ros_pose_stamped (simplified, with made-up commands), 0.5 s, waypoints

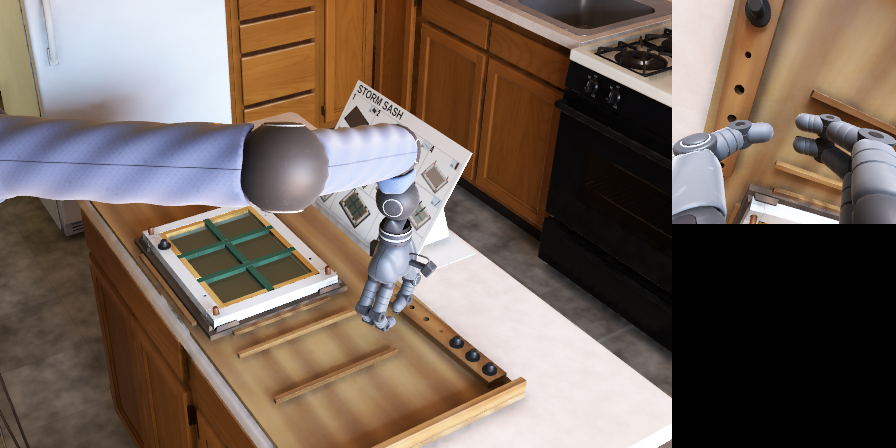R 809 -457 54, -1 0 -100, -95 -30 1, 24, tips 0 -24 159, 15 22 160, -15 22 160. Base. Camera -61 -1521 1150, 48 69 -54, 82 -57 1
pose: {position: {x: 0.8092, y: -0.4566, z: 0.0536}, orientation: {x: 0.807, y: -0.590, z: -0.004, w: 0.001}}
gripper: {position: 0.0241}
thumb: {thumb_x: 0.0000, thumb_y: -0.0243, thumb_z: 0.1589}
index: {index_x: 0.0152, index_y: 0.0224, index_z: 0.1603}
middle: {middle_x: -0.0152, middle_y: 0.0223, middle_z: 0.1602}
base: {forward: 0.0000, left: 0.0000, turn_left: 0.000}

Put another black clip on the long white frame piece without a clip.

pose: {position: {x: 0.8834, y: -0.5675, z: 0.0454}, orientation: {x: 0.807, y: -0.590, z: 0.000, w: 0.002}}
thumb: {thumb_x: 0.0000, thumb_y: -0.0240, thumb_z: 0.1588}
index: {index_x: 0.0152, index_y: 0.0221, index_z: 0.1602}
middle: {middle_x: -0.0152, middle_y: 0.0219, middle_z: 0.1601}
base: {forward: 0.0000, left: -0.0001, turn_left: 0.000}
